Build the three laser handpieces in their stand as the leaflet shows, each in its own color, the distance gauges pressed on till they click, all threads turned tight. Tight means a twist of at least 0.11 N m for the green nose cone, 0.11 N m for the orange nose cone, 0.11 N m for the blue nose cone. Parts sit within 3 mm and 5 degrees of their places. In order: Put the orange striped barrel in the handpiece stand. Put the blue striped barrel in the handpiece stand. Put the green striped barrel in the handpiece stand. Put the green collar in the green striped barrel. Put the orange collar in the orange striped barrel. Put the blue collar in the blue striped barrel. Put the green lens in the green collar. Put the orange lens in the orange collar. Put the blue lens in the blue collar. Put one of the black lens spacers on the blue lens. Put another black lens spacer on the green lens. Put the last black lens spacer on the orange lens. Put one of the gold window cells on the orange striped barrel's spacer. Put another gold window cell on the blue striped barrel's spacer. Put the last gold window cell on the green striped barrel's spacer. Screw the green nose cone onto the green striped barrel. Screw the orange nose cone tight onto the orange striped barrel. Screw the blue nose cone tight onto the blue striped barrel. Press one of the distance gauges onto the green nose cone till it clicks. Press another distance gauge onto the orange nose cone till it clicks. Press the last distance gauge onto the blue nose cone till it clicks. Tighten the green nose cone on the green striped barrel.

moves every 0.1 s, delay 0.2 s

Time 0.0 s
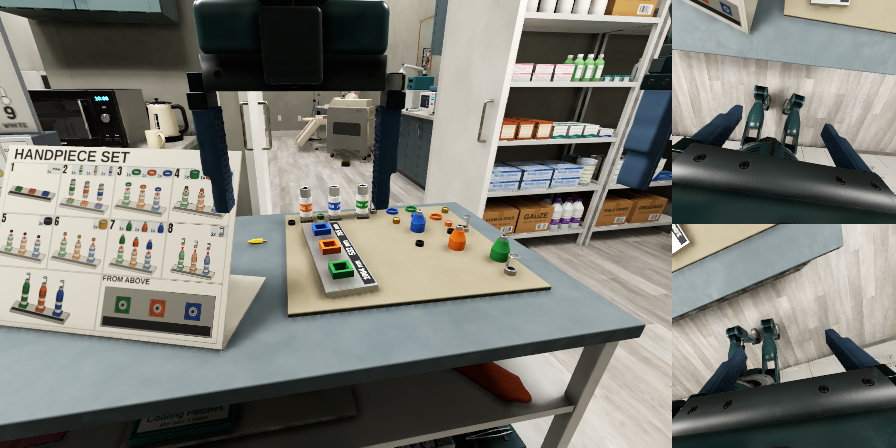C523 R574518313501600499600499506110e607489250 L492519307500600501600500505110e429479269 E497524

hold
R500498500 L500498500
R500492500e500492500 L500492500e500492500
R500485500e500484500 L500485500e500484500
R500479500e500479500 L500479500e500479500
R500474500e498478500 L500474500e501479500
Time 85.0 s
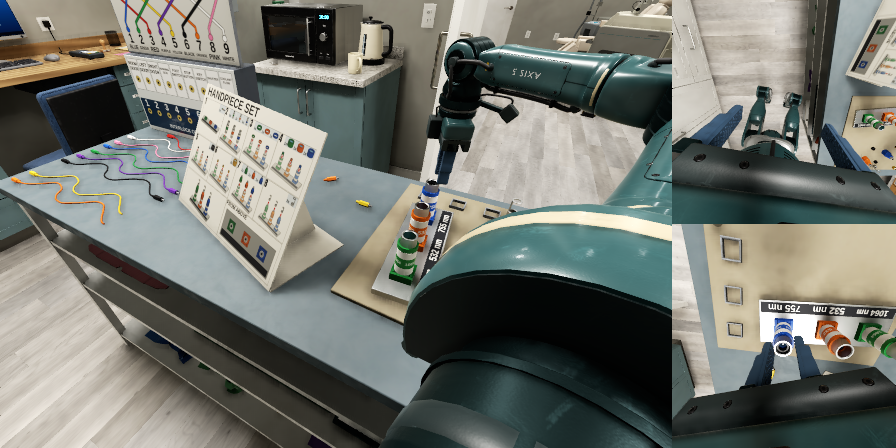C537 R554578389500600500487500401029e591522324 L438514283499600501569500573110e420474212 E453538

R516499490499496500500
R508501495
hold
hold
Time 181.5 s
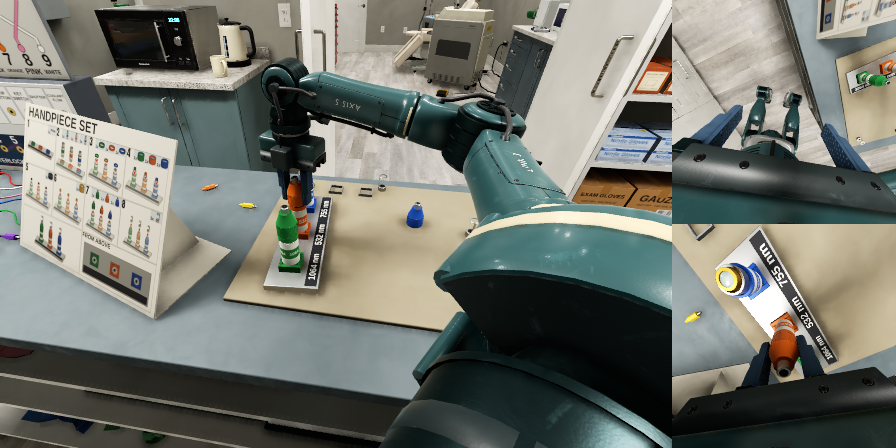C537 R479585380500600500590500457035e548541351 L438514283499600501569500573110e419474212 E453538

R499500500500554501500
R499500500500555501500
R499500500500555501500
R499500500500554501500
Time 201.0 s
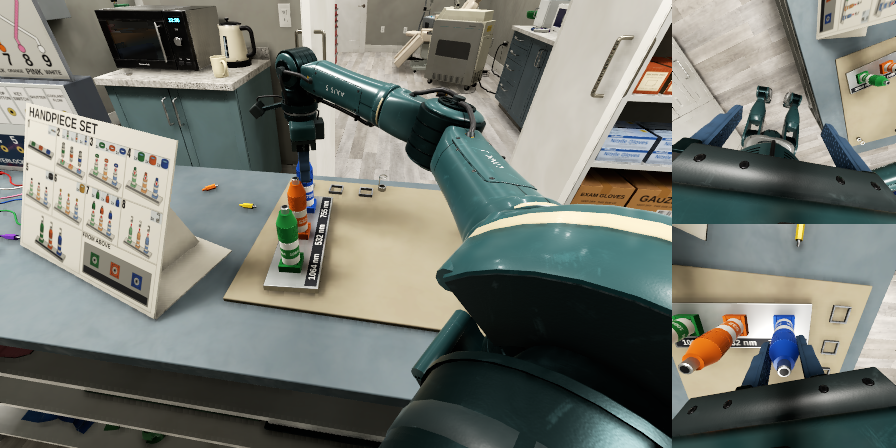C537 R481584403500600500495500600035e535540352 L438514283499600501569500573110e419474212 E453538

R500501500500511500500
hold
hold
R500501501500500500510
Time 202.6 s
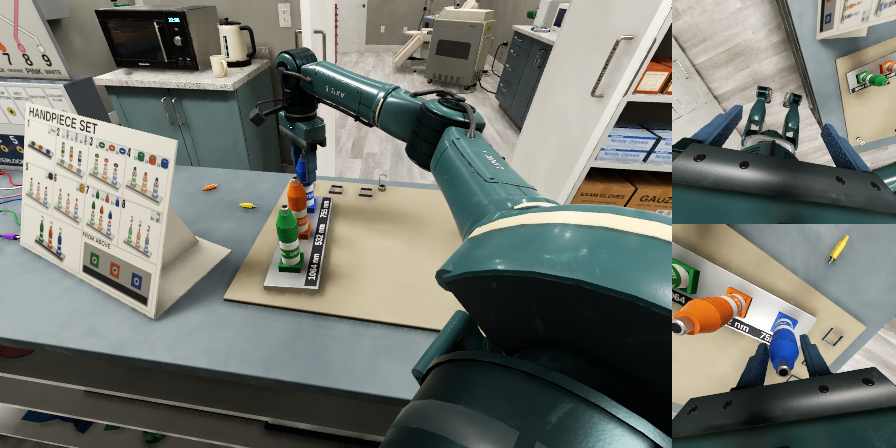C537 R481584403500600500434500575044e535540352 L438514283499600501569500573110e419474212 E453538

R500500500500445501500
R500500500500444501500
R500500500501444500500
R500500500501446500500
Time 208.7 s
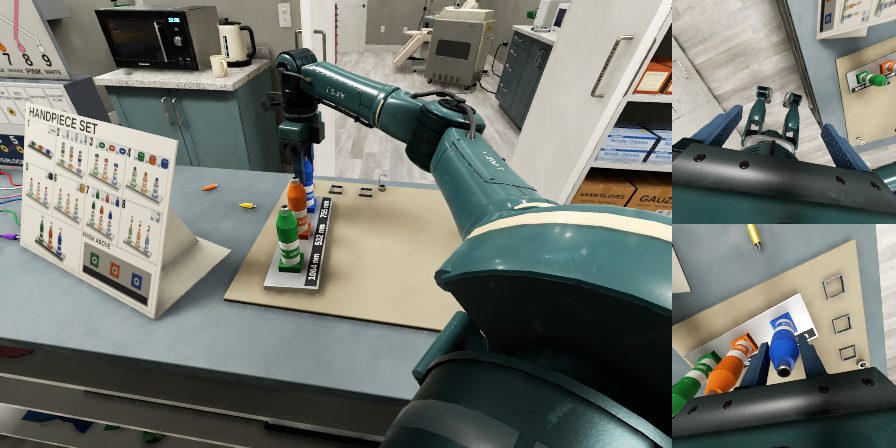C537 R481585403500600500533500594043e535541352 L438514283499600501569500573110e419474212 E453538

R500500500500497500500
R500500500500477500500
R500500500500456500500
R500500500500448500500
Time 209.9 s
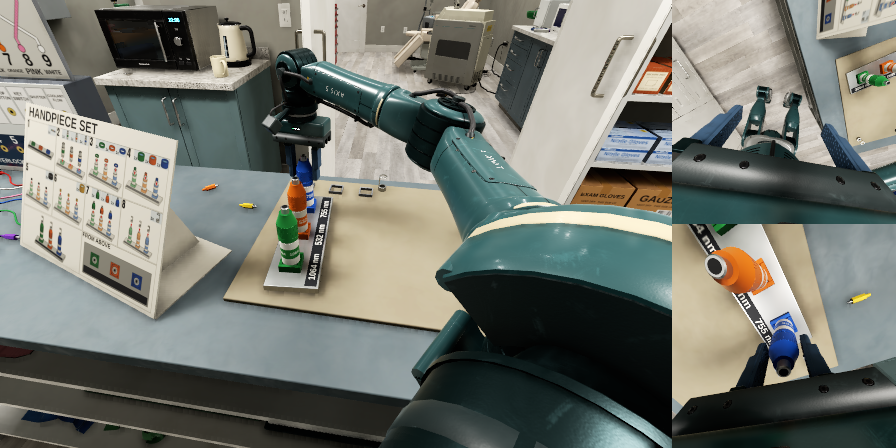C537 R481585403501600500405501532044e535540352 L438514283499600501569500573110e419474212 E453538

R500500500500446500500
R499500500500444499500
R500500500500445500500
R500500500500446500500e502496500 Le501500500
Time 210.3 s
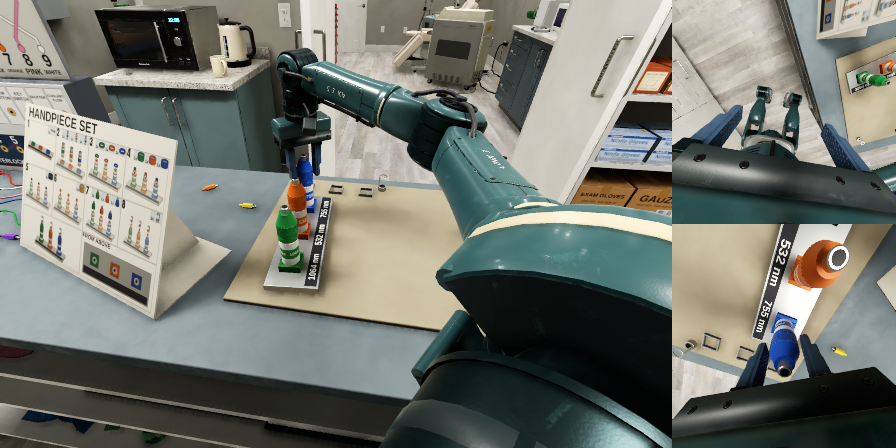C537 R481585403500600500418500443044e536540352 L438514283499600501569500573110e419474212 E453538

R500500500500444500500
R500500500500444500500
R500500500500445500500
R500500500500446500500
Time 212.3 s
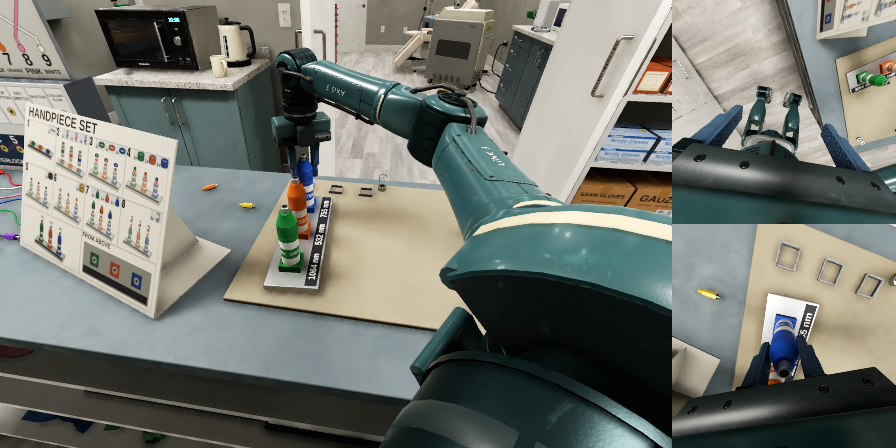C537 R481585403500600500594500535035e535539352 L438514283499600501569500573110e419474212 E453538

R500500500500544500500
R500500500500554500500
R500500500500555500500
R500500500500555500500
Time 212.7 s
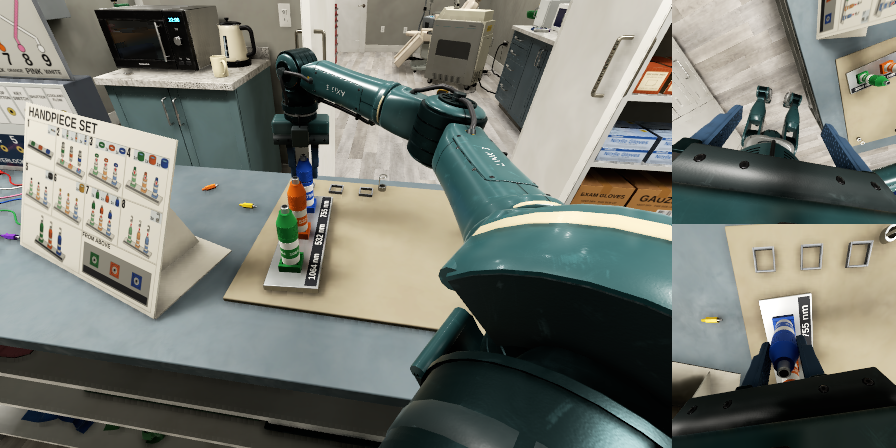C537 R481585403500600500600500491035e535539352 L438514283499600501569500573110e419474212 E453538

R500500500500555501500e501496500
R500500500500555501500
R499500500500555500500
R499500500500554500500
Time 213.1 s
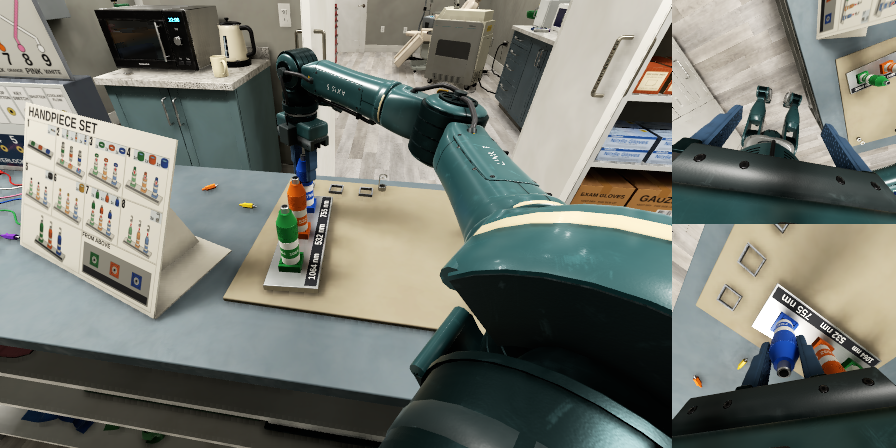C537 R482584403500600500560500420035e536538352 L438514283499600501569500573110e419474212 E453538

R499500500500554501500
R500500500500555501500
R499500500500555501500
R499500500500555500500
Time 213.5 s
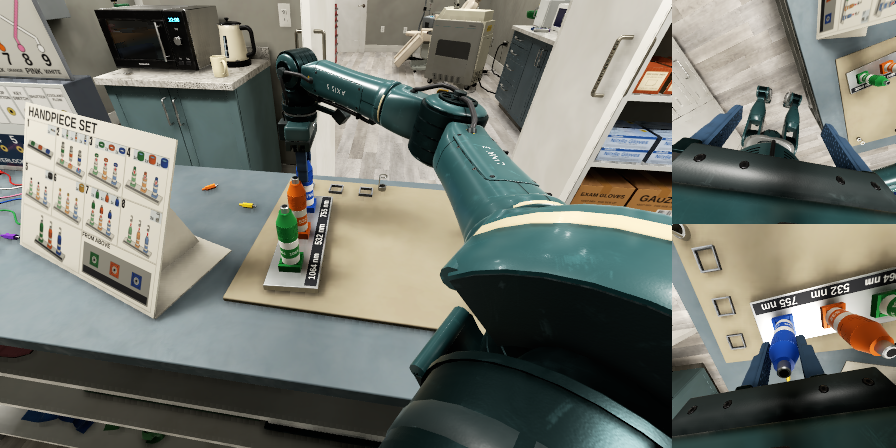C537 R481584403500600500482500402035e535538352 L438514283499600501569500573110e419474212 E453538

R499500500500554500500
R500500500500554501500
R500500500500556501500
R499500501500555500500
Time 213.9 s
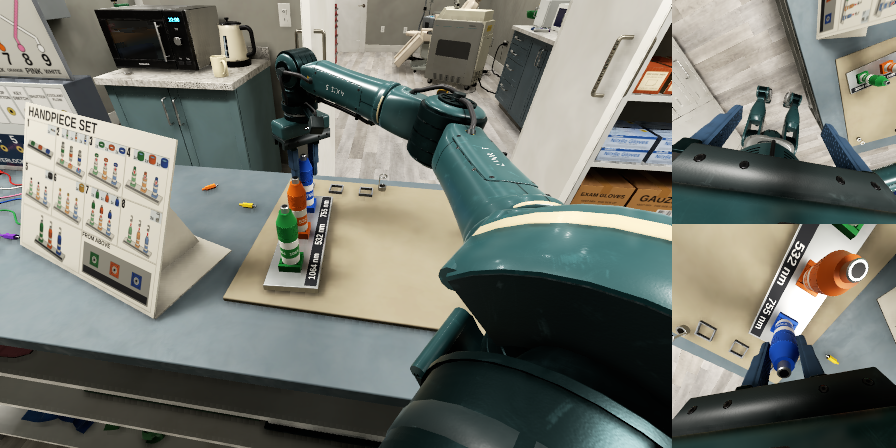C537 R481584403501600500415500447035e535539352 L438514283499600501569500573110e419474212 E453538

R499500501500555500500
R500500500501554500500
R500500500501554500500
R500500501500556501500
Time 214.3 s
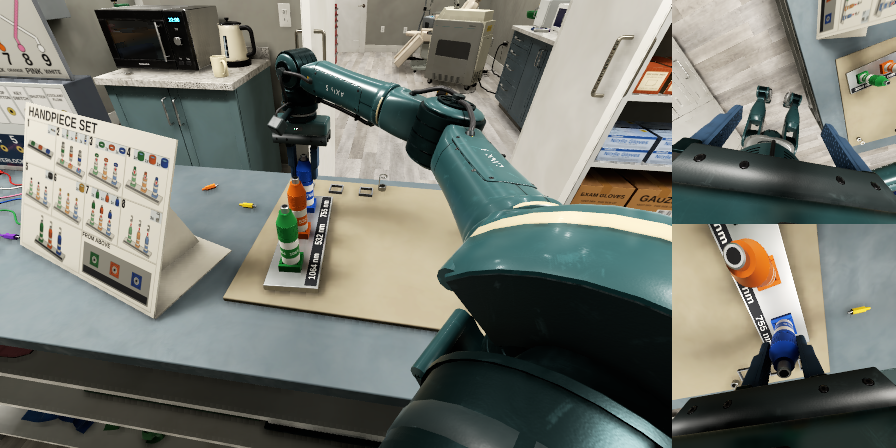C537 R481585403501600499402501518035e535539352 L438514283499600501569500573110e419474212 E453538

R500500501500555500500
R500500501500555500500
R500500500500555500500
R500500500500555500500
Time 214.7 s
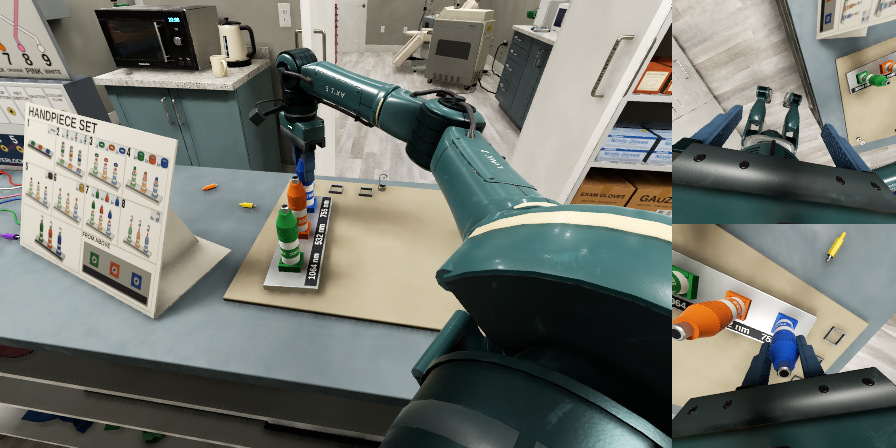C537 R481585403500600500455501589035e535540352 L438514283499600501569500573110e419474212 E453538

R500500500500551500500
R500500500500532500500
R500500500500512500500
hold
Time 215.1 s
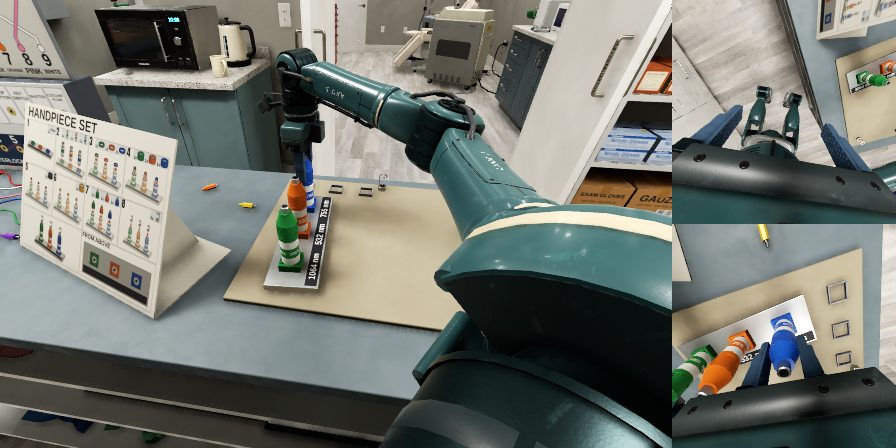C537 R481585403500600500529500596035e535541352 L438514283499600501569500573110e419474212 E453538

hold
R500500500500499500510
R500500500500500500509
hold
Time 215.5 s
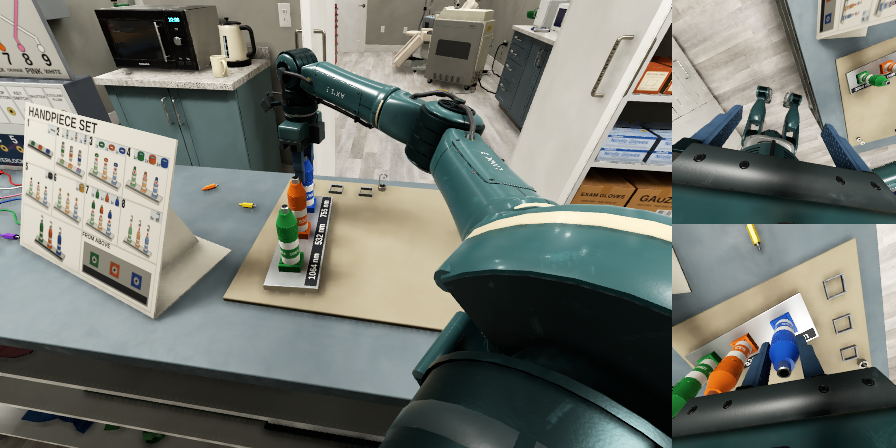C537 R481585403500600500533500594035e535541352 L438514283499600501569500573110e419474212 E453538

hold
R500500500500496500500
R500500500500476500500e502496500
R500500500501456500500
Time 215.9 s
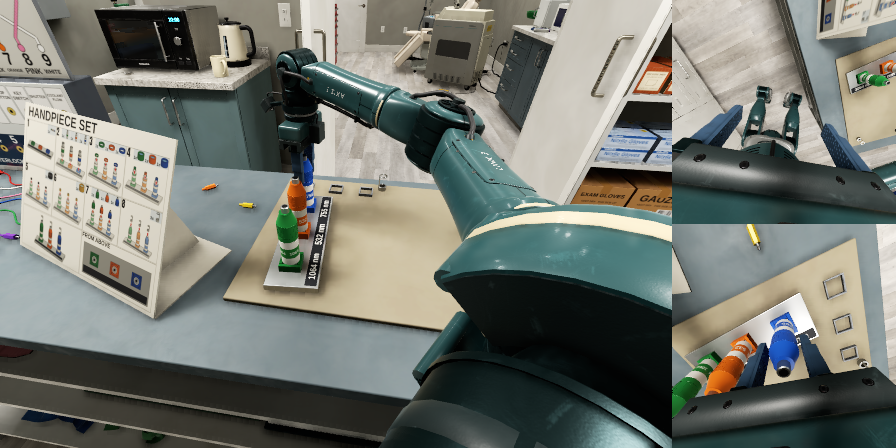C537 R481585403500600500533500594044e535541352 L438514283499600501569500573110e419474212 E453538

R500500500500447500500
R500501500500446500500
R500500500500445500500
R501500500500445500500
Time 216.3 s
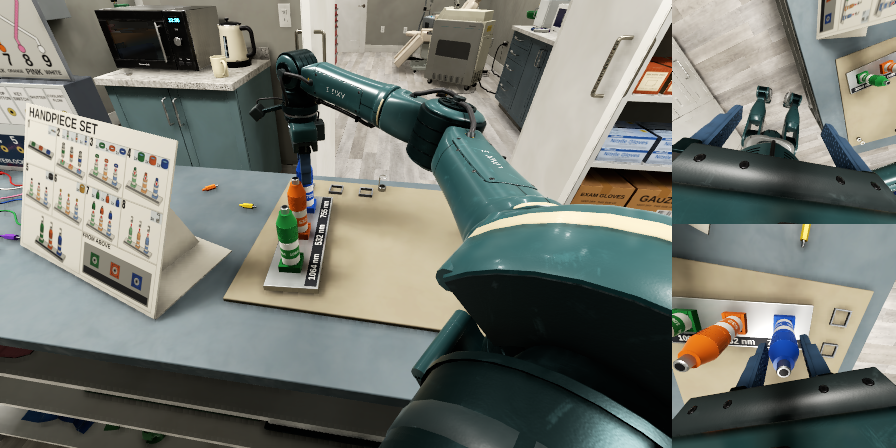C537 R481585403500600500469500595044e535540352 L438514283499600501569500573110e419474212 E453538

R500500500500445500500
R499500500501445500500
R499499500501445500500
R500499501500445500500
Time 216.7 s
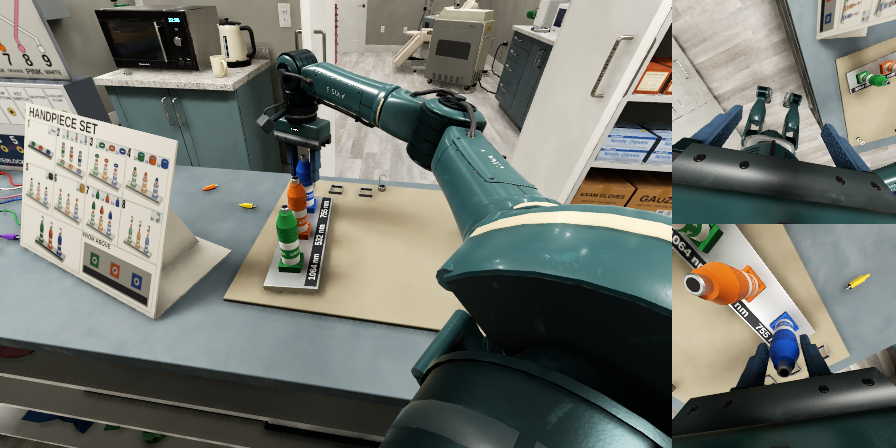C537 R481585403500600500409500542044e535540352 L438514283499600501569500573110e419474212 E453538

R500500500500446500500
R500501500500445500500
R501500500500445500500
R500500500500445500500
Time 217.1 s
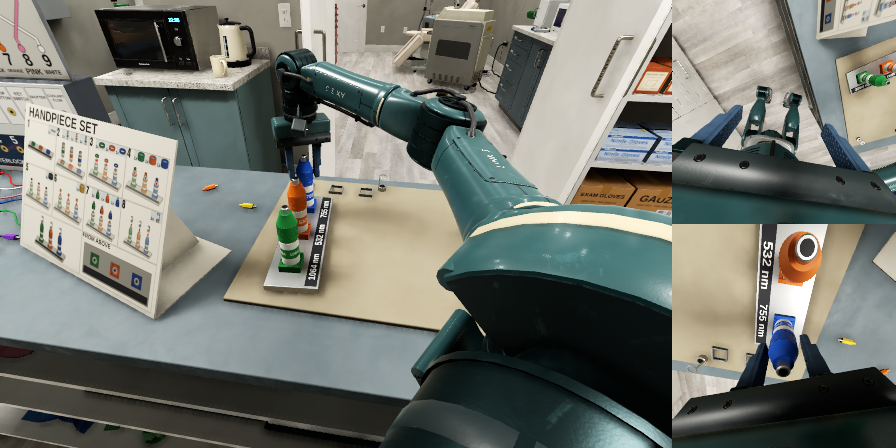C537 R481585403500600500408500461044e535540352 L438514283499600501569500573110e419474212 E453538

R500500500500445500500
R500500500500446500500
R500500500500445500500
R500500500500445500500
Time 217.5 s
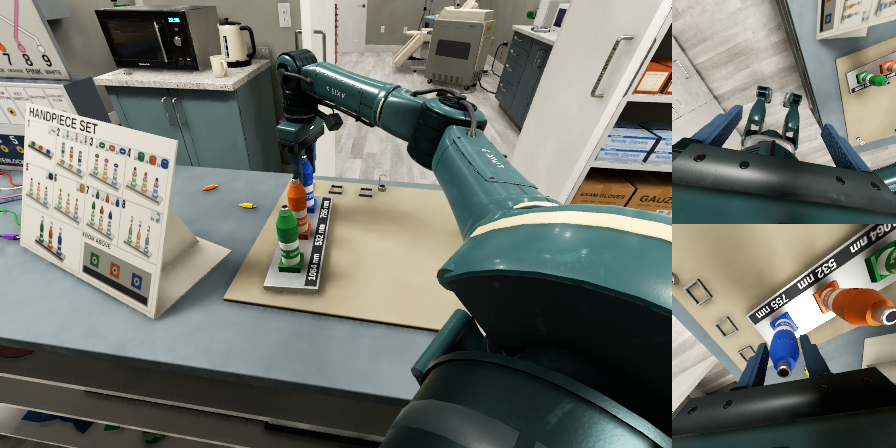C537 R481585403500600500467500406044e535540352 L438514283499600501569500573110e419474212 E453538

R500500500500446500500
R500500500500445500500
R500500500500445500500
R500500500500445500500
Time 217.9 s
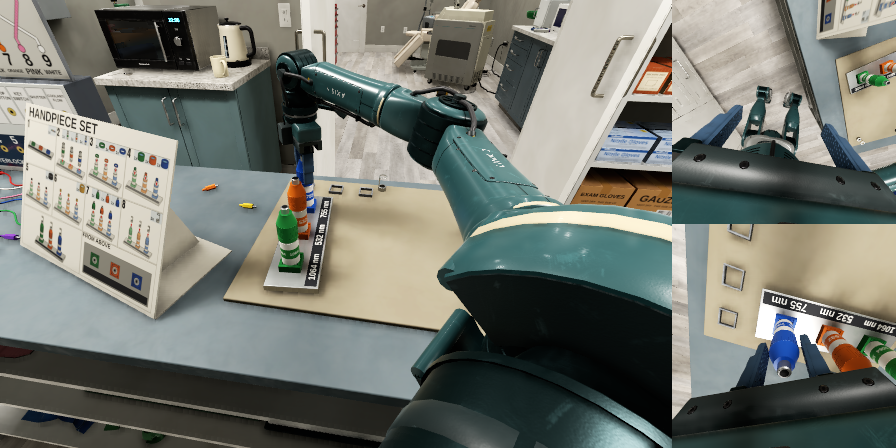C537 R481585403500600500547500412044e535540352 L438514283499600501569500573110e419474212 E453538

R500500500500446500500
R500500500500446500500
R500499500500446500500
R500499500500451500500
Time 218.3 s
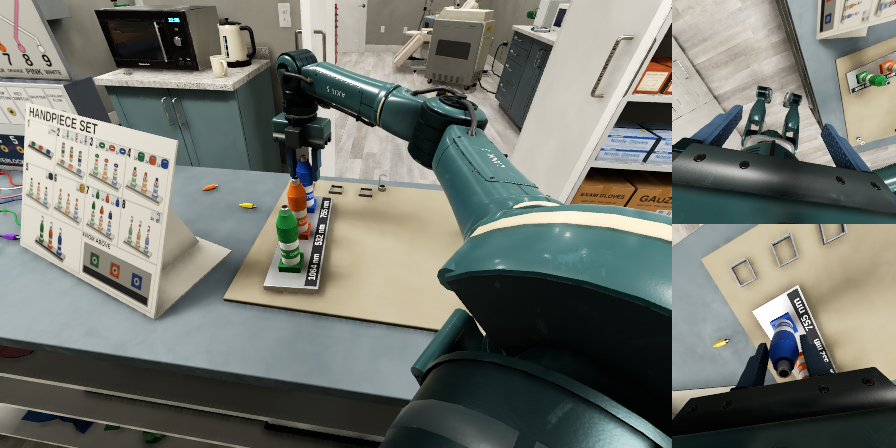C537 R481585403500600500594500466044e536539352 L438514283499600501569500573110e419474212 E453538

R500500500500470500500
hold
hold
R500500500500500500481
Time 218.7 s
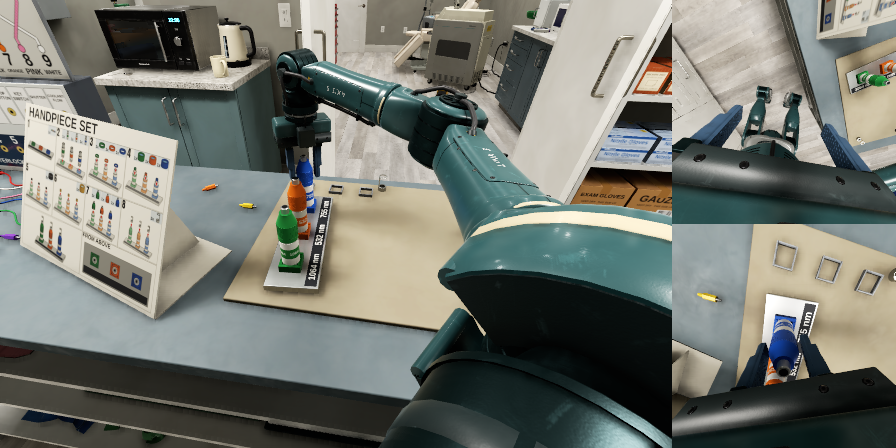C537 R481585403500600500595500532044e536539352 L438514283499600501569500573110e419474212 E453538

hold
hold
hold
R500500500500504500500
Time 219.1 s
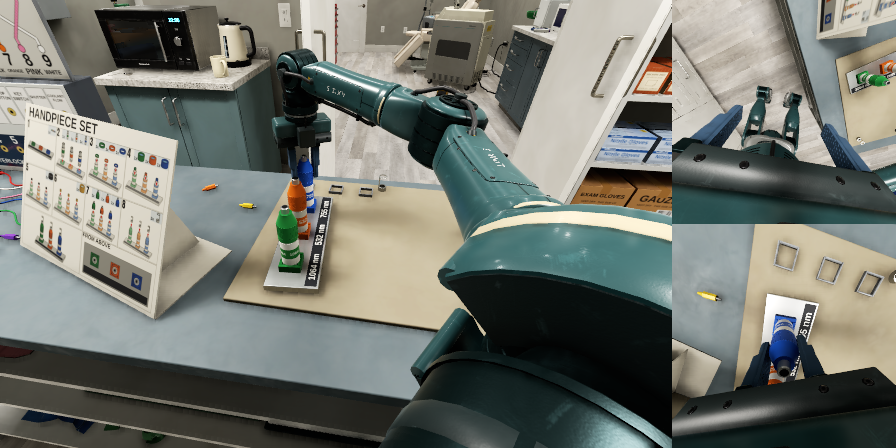C537 R481585403500600500595500533035e536539352 L438514283499600501569500573110e419474212 E453538

R500500500500523500500e501497499
R500500500500544500500
R500500500500553500500
R500500500500554500500
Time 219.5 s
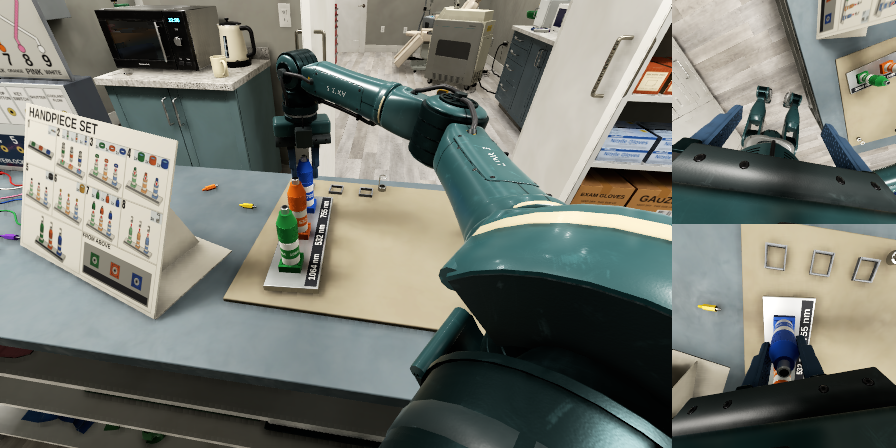C537 R481585403500600500598500518035e536539352 L438514283499600501569500573110e419474212 E453538

R500500500500555501500
R500500500500554501500
R499500500500554500500
R499500500500555500500
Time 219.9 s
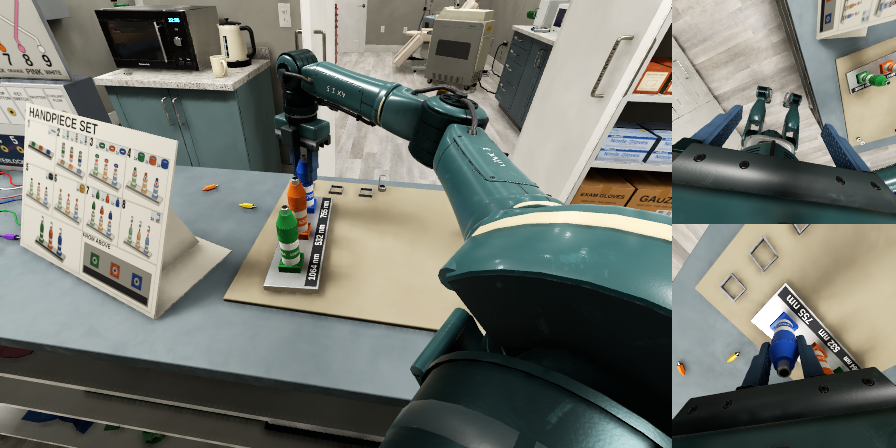C537 R482585403500600500574500433035e536539352 L438514283499600501569500573110e419474212 E453538

R499500500500555501500
R500500500500554501500
R500500501500554501500
R499500501500555500500
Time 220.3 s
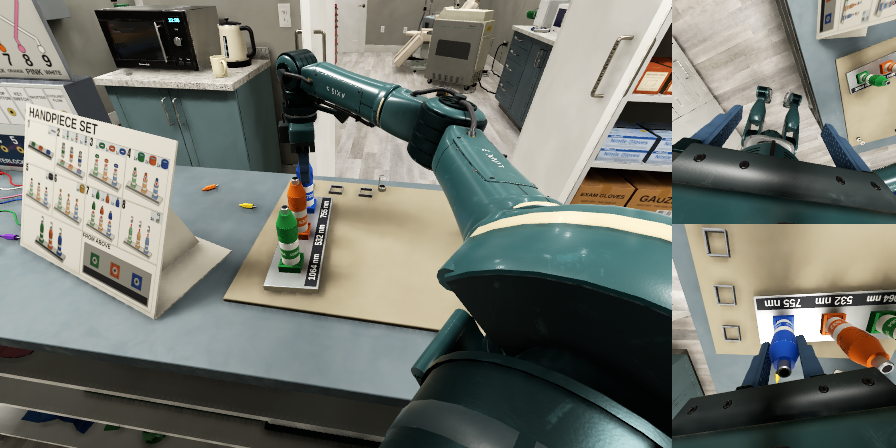C537 R481585403500600500500500400035e535540352 L438514283499600501569500573110e419474212 E453538

R499500500500555500500
R500500500501556500500e502497500 Le500501500
R500501500500556500500
R500500501500556500500
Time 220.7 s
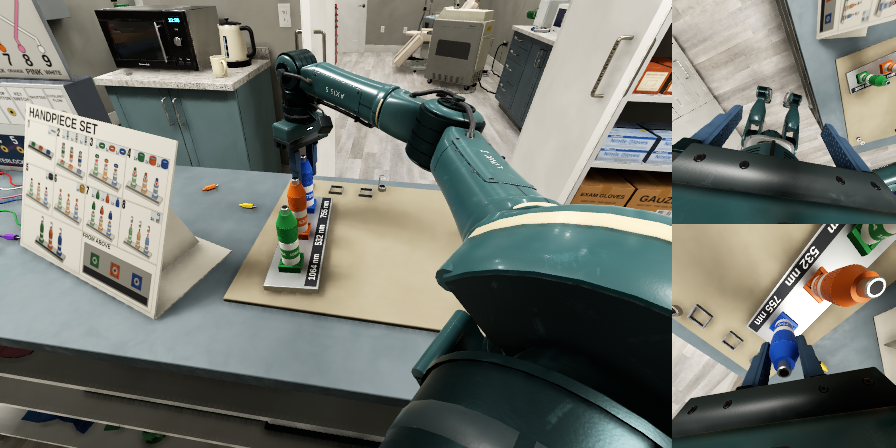C537 R481585403500600500427500432035e535540352 L438514283499600501569500573110e419474212 E453538

R500500500500555500500
R500500500500554500500
R500501500500555500500
R500501500500555500500
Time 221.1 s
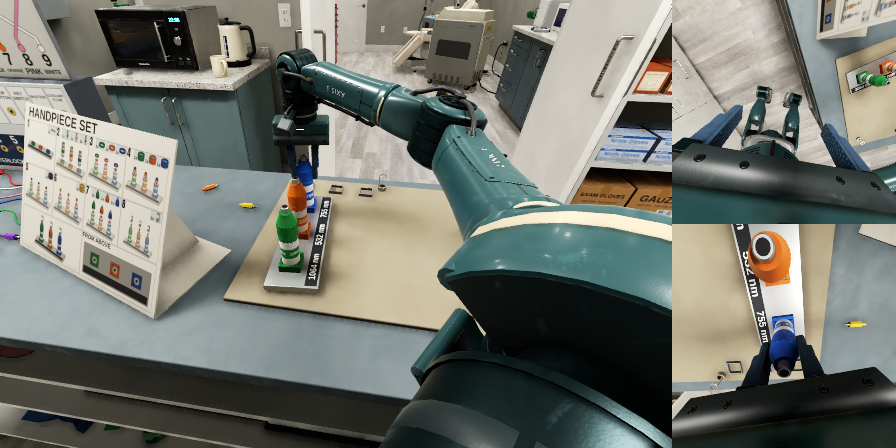C537 R481585403500600500400500509035e535539352 L438514283499600501569500573110e419474212 E453538

R500500500500556500500
R500500500500555500500
R500500500500554500500
R500500500500551500500
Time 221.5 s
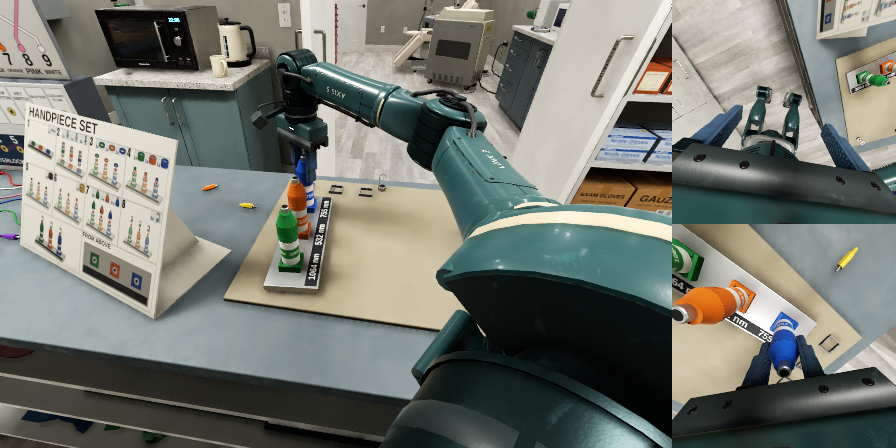C537 R481585403500600500439500580035e535540352 L438514283499600501569500573110e419474212 E453538

R500500500500534500500
R500500500500513500500
hold
hold
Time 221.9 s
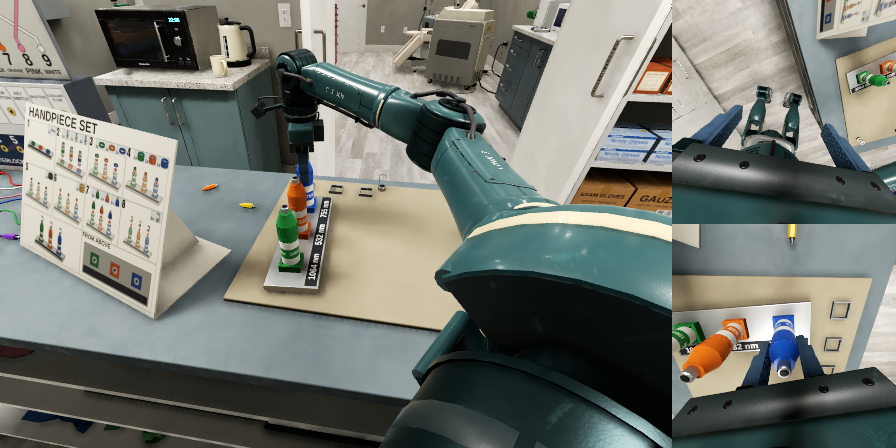C537 R481585403500600500494500600035e535540352 L438514283499600501569500573110e419474212 E453538

R500500500500501500510
hold
hold
hold
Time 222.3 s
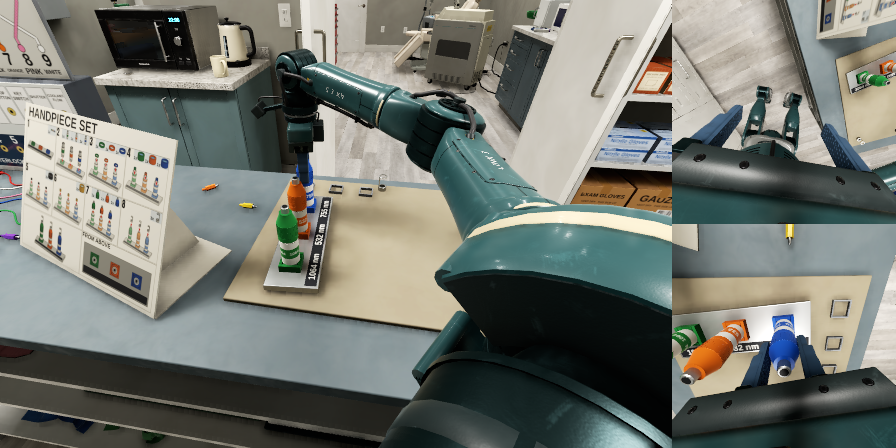C537 R481585403501600500496500600040e535541352 L438514283499600501569500573110e419474212 E453538

R500499500
R500494500
R500486500500499501500
R500473500
R504464499
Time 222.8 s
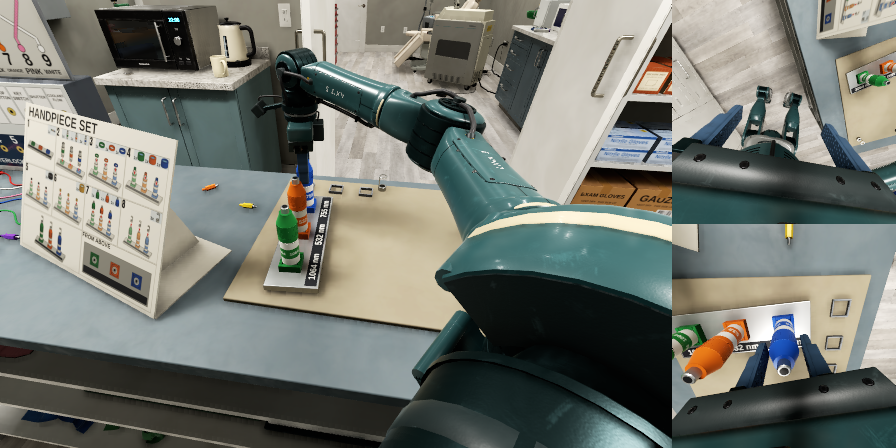C537 R481585403501600500496500600044e535540352 L438514283499600501569500573110e419474212 E453538

R516468496
R530479494500499499500
R541496492500494499500
R547508490499489500500
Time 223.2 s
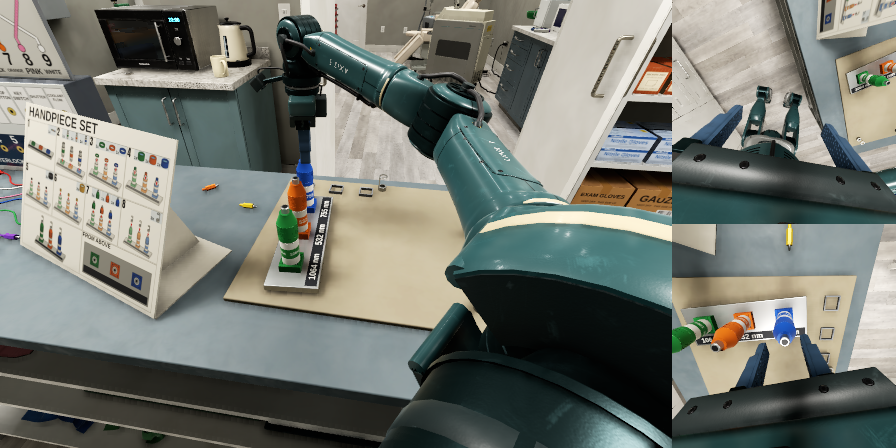C537 R484571402500600500495500600044e537535352 L438514283499600501569500573110e420474212 E453538

R549513490499486500500
R547513490500485500500
R548514489500485500500
R548514490500485500489
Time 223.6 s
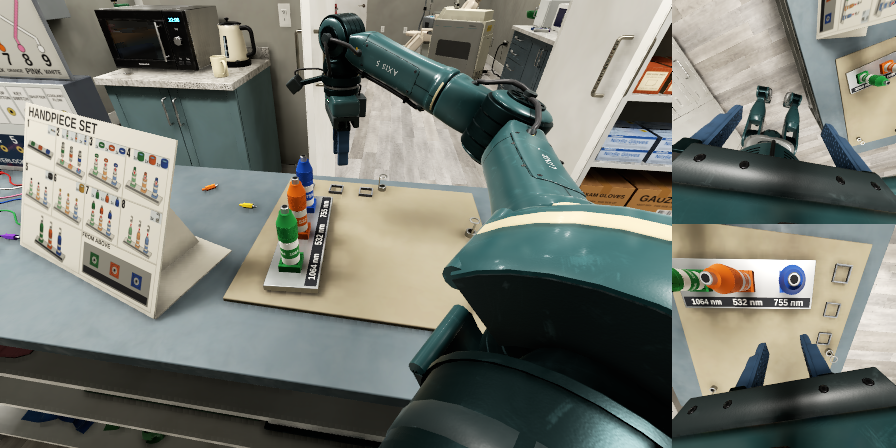C537 R503572398500600500481500598044e556538349 L438514283499600501569500573110e419474212 E453538

R548514490499485500500
R548513490499485500500
R548513490500485500500
R549513490500485500500
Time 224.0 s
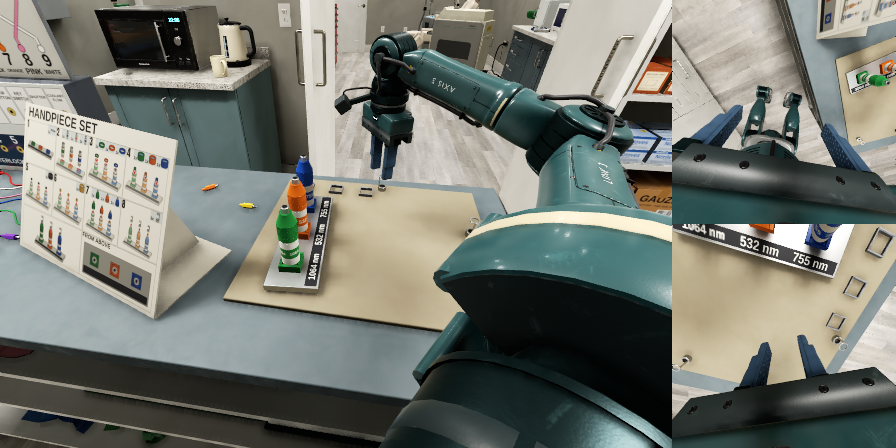C537 R525578394500600500459500591034e575539340 L438514283499600501569500573110e419474212 E453538

R549514490500485499500
R548513490500485499500e527500473
R548513490500485500500e525501472
R548514490500486500500e521500474
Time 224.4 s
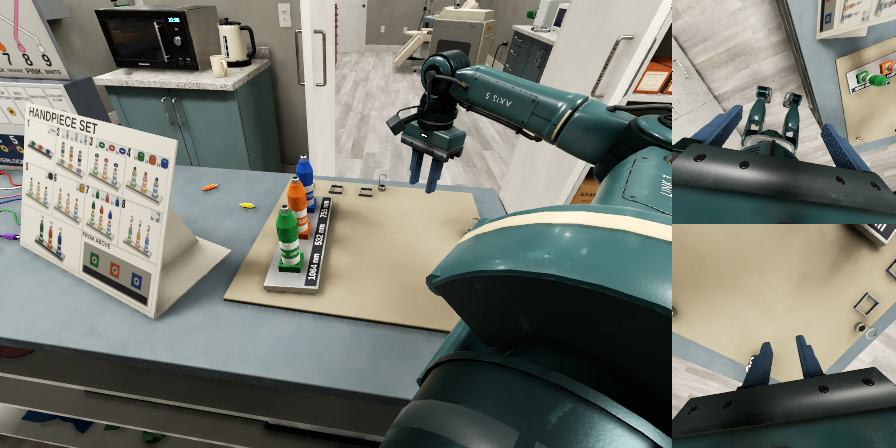C537 R543583390500600500441500581033e589538328 L438514283499600501569500573110e419474212 E453538

R544515490500486500500
R538516492500487499500
R525515495500492499500
R512512498500497500500
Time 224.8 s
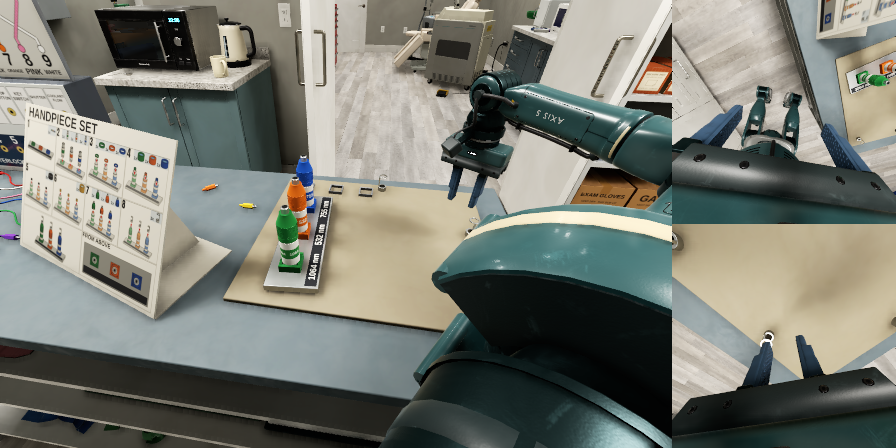C537 R566591384500600500423500564033e599538317 L438514283499600501569500573110e419474212 E453538

R504507499500499500500
hold
R500500500
hold
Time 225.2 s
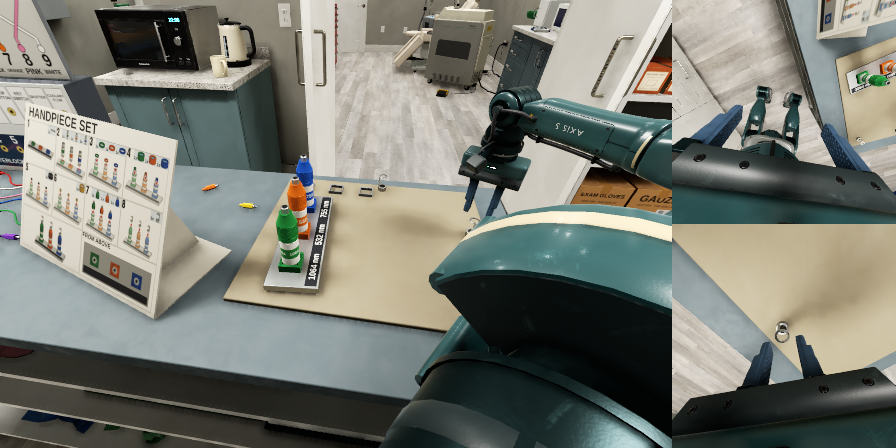C537 R573596383500600500419500558033e601538313 L438514283499600501569500573110e419474212 E453538

R500501500
R498506498
R497513496
R498522496
R499529498
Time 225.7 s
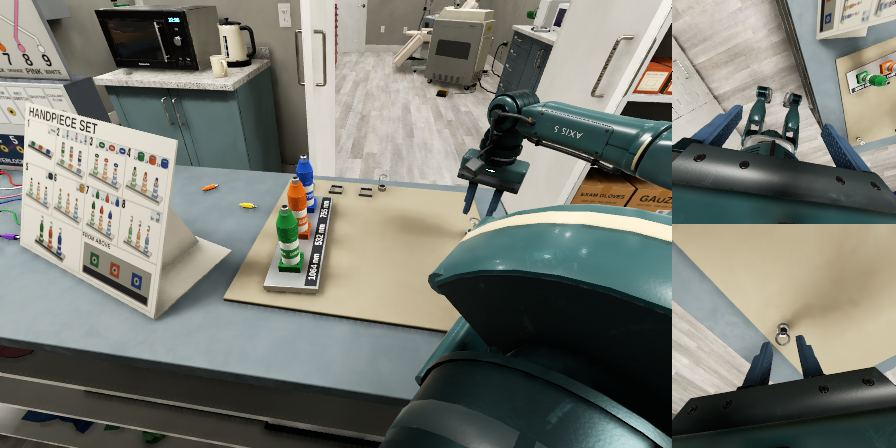C537 R573598382500600500418500558033e601537313 L438514283499600501569500573110e419474212 E453538

R499525500e499505503
R500516500500500500466e499505502
R500507500e500501500
hold
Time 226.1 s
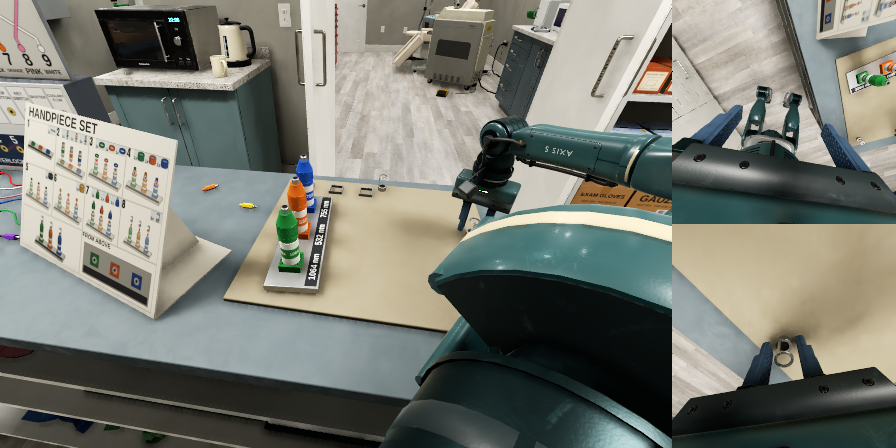C537 R572608382500600500419500558033e600538313 L438514283499600501569500573110e419474212 E453538

hold
R499499500500499500500
R497495499500497500500
R492490498500494500500
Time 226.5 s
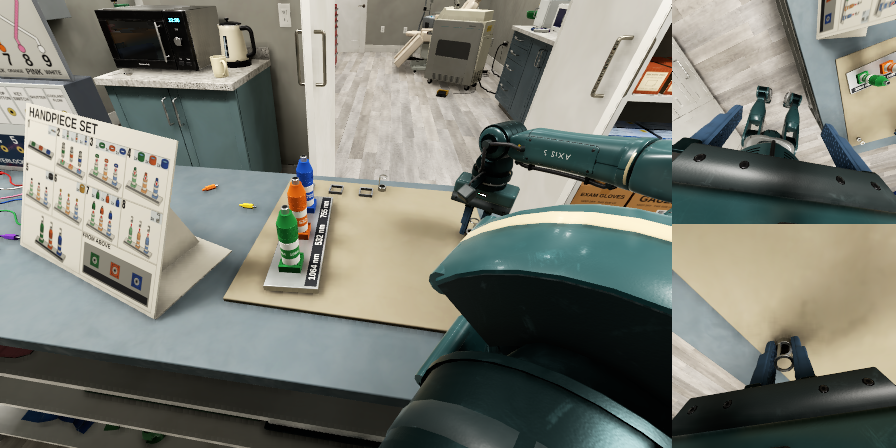C537 R572609381500600500418500558021e600539314 L438514283499600501569500573110e419474212 E453538

R480486494500482500500
R469483491500468500500
R461481489500460500500
R458480488500458500500
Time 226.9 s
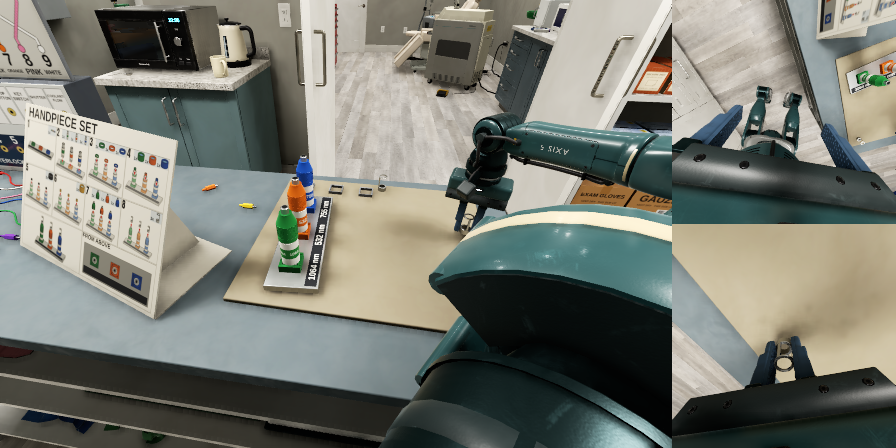C537 R566605380500600500408500540021e600538314 L438514283499600501569500573110e419474212 E453538

R458481488500458500500e493505512
R457481488500457500500
R457481488499458500500
R457481488499458500500
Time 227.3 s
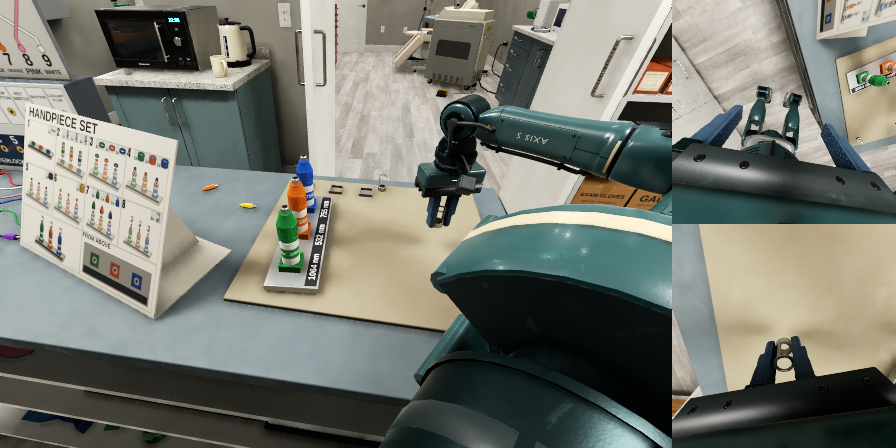C537 R548596375500600501403500477021e598538317 L438514283499600501569500573110e419474212 E453538

R457481488500457500500
R458481488500458500500
R458481487500458500500
R457481487499457500500
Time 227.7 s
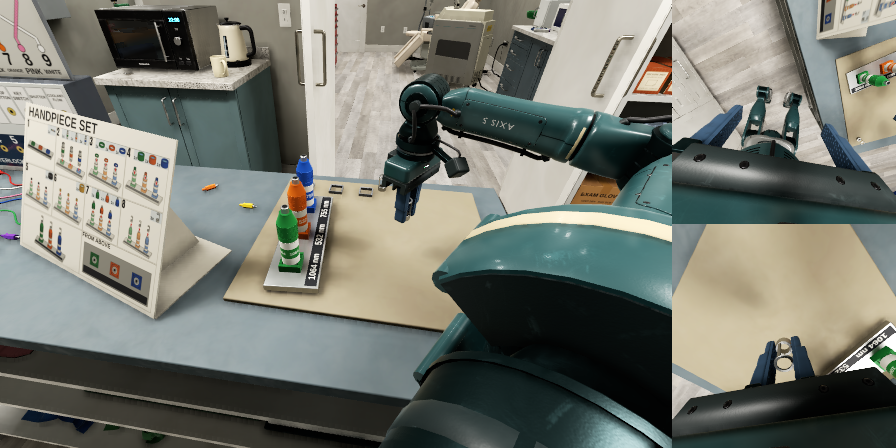C537 R530587369501600501436501423021e592539326 L438514283499600501569500573110e419474212 E453538

R458482488499458500500
R458481488500458501500
R458481488500458501500
R457481488500458500500e464494520
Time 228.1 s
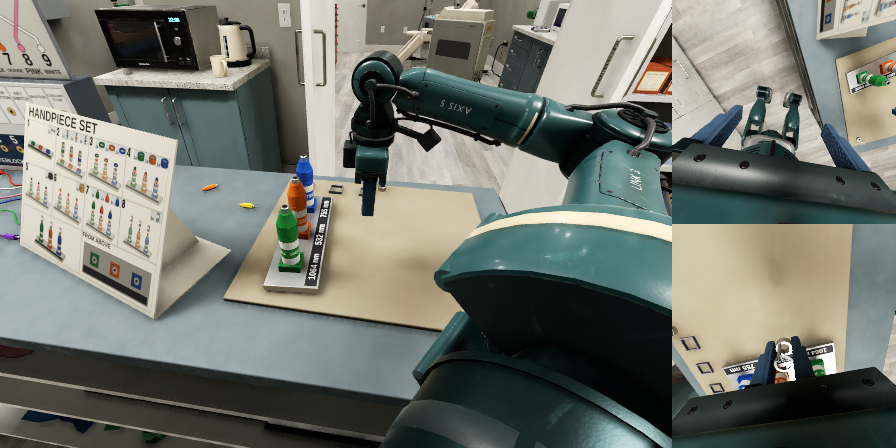C537 R511579364500600500496500400021e581539336 L438514283499600501569500573110e419474212 E453538

R457481487500457500500e462492519
R457481487500457500500e459490517
R460484488500460500500
R463485489500463501500
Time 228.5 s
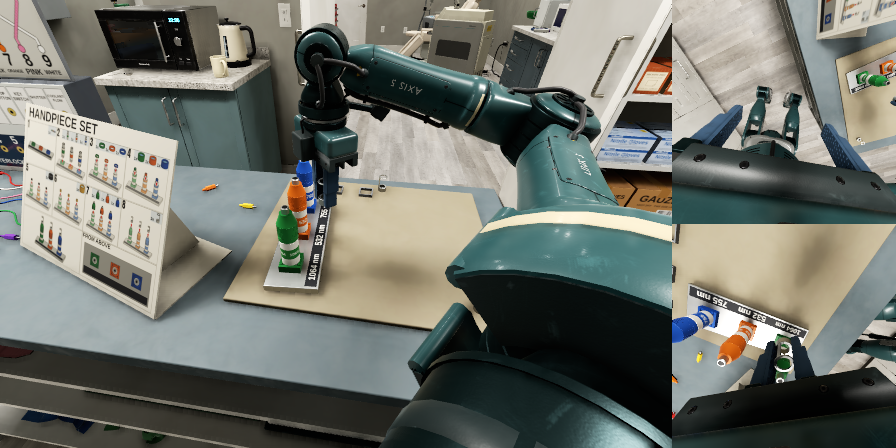C537 R492571359500600500558500418021e565537345 L438514283499600501569500573110e419474212 E453538

R472490492500475501500
R482495495500488500500
R492499498
hold
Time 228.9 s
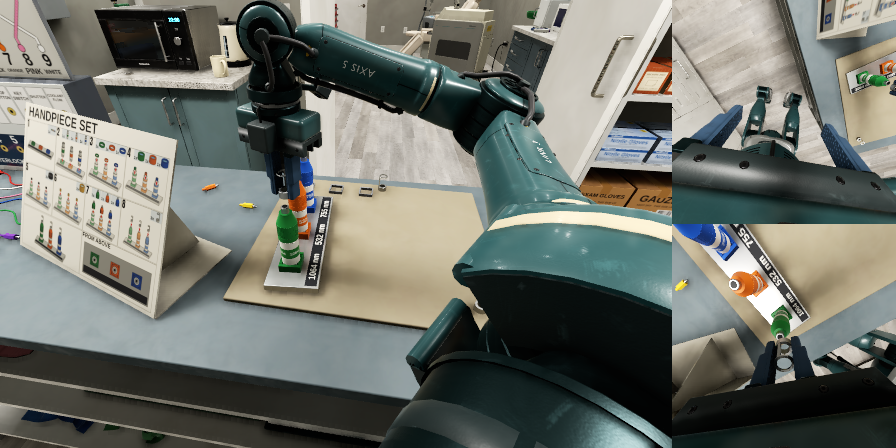C537 R478565355500600500588500452021e550534350 L438514283499600501569500573110e419474212 E453538

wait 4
R501500500
hold
hold
R500500500500499500500
